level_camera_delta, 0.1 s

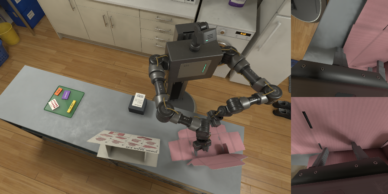R 357 1243 233, 14 91 -39, 94 0 35, 74. L 411 1238 432, -39 91 -10, 15 -4 -99, 0. Base. Camera 1261, -2 88 47, 100 2 0

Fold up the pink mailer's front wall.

R500513502503499501499 L500486490481499497500 B500500500
